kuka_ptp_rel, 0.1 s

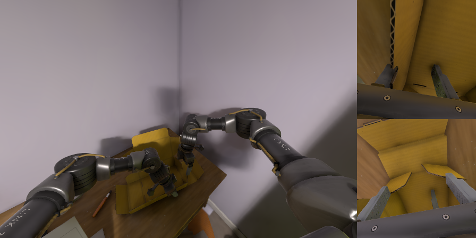R joints 83 25 -101 88 -70 -1 54, 545 -160 927, -4 13 -99, -99 -16 2, 104. L joints 71 0 -102 83 -58 -16 87, 463 -79 858, 3 -30 -95, 99 16 -2, 58. Torso joints 834. Base. Camera 150 -21 1549, 79 -22 -57, -26 -97 0

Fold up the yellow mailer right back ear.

R: PTP_REL {A1 -0.30, A2 -0.14, A3 -0.13, A4 -0.26, A5 0.37, A6 -0.51, A7 -0.27}
R: GRIP(76.3)
L: PTP_REL {A1 -0.01, A2 0.01, A3 0.00, A4 -0.05, A5 0.02, A6 0.04, A7 -0.05}
L: GRIP(58.1)
